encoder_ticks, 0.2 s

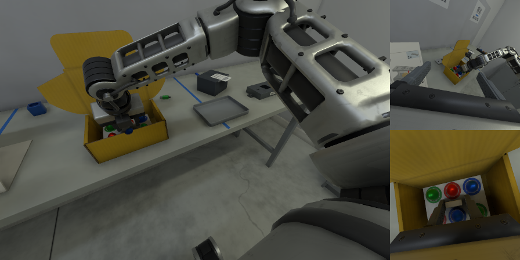R joints 112 13 -113 95 -100 67 85, 520 -13 48, 49 0 -87, 0 -100 0, 45. L joints 36 57 23 111 -69 85 -7, 405 304 303, 58 -78 -24, -77 -62 14, 110. Torso joints 256. Base. Head -28 42. Camera 114 -39 336, 66 -35 -67, -47 -88 0
3325,2199,763,3129,916,2805,3016,45,2458,2697,2306,3305,1257,3010,1965,110,256,0,0,2048,1729,2525

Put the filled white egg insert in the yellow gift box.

3325,2198,763,3128,918,2806,3014,46,2567,2682,2169,3270,1271,3005,1947,110,255,0,0,2048,1729,2525
